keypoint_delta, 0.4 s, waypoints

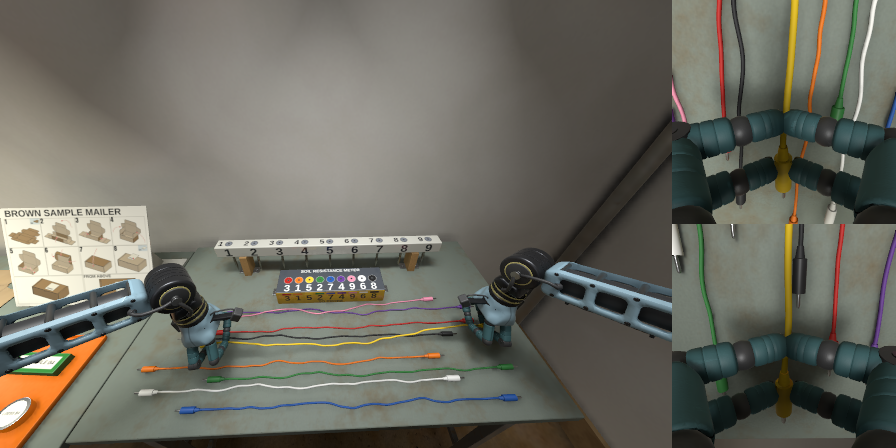R 347 542 299, -9 100 0, -4 0 100, 0, tips 19 -4 108, 19 7 108, -19 11 107, -19 -11 107. L -273 544 257, 9 100 1, 11 0 -99, 0, tips 19 6 108, 19 -6 108, -19 -11 107, -19 10 107. Base. Camera 1394, 0 59 81, 100 0 0

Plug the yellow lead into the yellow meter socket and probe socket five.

R498369533425481507432481516t500508494i500487489m500489491r500511492 L462383523580477525573477524t500493494i500512491m500510493r500490493 B500500500
